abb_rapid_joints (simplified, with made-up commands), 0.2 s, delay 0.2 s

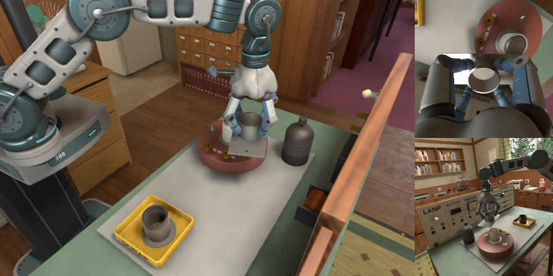R joints 25 -65 46 59 1 75 -21, 598 248 182, 1 0 -100, 50 87 0, 62, tips 0 -41 157, 40 0 157, 0 40 157, -41 0 157. Torso joints 590. Camera 767 -296 584, -37 69 -63, 89 46 -3
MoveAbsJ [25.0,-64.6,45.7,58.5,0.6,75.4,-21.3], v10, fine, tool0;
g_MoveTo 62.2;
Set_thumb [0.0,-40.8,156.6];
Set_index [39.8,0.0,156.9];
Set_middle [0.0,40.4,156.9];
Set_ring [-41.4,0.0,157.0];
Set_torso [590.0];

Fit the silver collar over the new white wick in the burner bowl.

MoveAbsJ [24.9,-72.2,43.5,61.5,1.0,74.8,-60.8], v200, fine, tool0;
g_MoveTo 47.4;
Set_thumb [0.0,-28.5,152.9];
Set_index [18.1,0.0,149.0];
Set_middle [0.0,19.3,150.2];
Set_ring [-19.2,0.0,149.6];
